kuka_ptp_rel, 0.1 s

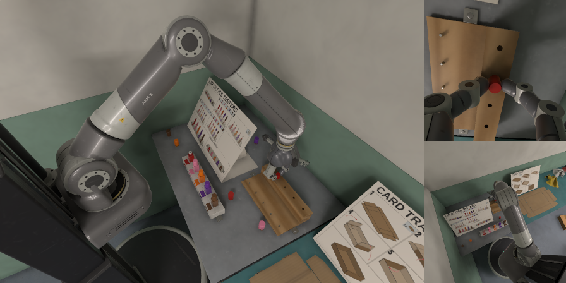R joints 8 48 -26 95 20 47 -49, 596 -274 86, 6 -1 -100, 97 -23 6, 16, tips 0 -21 176, 30 125 157, 0 18 178, -30 123 159. Torso joints 807. Base. Camera 47 -483 831, 47 51 -72, 71 -70 -3

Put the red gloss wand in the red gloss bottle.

GRIP(0.0)
SET_thumb({thumb_x 0.0, thumb_y 2.0, thumb_z -1.1})
SET_index({index_x 0.0, index_y -1.2, index_z 1.3})
SET_middle({middle_x 0.0, middle_y -4.0, middle_z -1.2})
SET_ring({ring_x 0.0, ring_y -4.7, ring_z 3.6})
